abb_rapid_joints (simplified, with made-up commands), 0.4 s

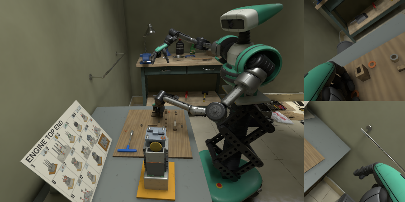R joints 92 68 -67 113 76 -78 35, 507 -245 321, 0 1 -100, 98 17 1, 96, tips 15 -13 123, 23 104 125, 6 106 125, -10 40 66, -22 39 59. L joints 44 18 -44 77 65 -71 -49, 507 8 6, -1 0 -100, -15 99 0, 5, tips 17 -32 107, 18 -60 108, 6 -43 69, -10 -40 62, -21 -40 56. Torso joints 280. Base. Camera 505 1062 646, 5 -89 -44, -100 -4 -4
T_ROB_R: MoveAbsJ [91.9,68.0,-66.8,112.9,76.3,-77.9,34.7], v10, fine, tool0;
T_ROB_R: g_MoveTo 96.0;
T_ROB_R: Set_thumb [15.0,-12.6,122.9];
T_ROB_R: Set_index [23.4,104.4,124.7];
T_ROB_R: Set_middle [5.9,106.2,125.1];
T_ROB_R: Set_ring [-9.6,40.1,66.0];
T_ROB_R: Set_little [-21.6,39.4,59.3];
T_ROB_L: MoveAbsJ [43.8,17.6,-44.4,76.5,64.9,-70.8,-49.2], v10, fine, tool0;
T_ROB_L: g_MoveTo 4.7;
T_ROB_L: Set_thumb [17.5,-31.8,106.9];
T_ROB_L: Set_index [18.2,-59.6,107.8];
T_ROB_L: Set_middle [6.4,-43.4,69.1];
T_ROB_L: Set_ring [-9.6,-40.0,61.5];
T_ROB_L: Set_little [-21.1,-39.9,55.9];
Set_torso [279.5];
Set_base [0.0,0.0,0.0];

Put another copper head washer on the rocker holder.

T_ROB_R: Set_thumb [15.1,-12.2,123.1];
T_ROB_R: Set_index [23.5,105.8,124.6];
T_ROB_R: Set_ring [-9.6,40.2,66.0];
T_ROB_R: Set_little [-20.8,39.2,58.6];
T_ROB_L: MoveAbsJ [44.1,17.8,-44.2,77.2,64.9,-71.4,-48.6], v10, fine, tool0;
T_ROB_L: g_MoveTo 0.5;
T_ROB_L: Set_thumb [18.1,-38.2,103.4];
T_ROB_L: Set_index [19.4,-52.9,104.4];
T_ROB_L: Set_middle [6.4,-43.4,65.2];
T_ROB_L: Set_ring [-9.6,-40.5,57.5];
T_ROB_L: Set_little [-20.8,-40.5,52.6];
Set_base [0.2,0.0,0.0];
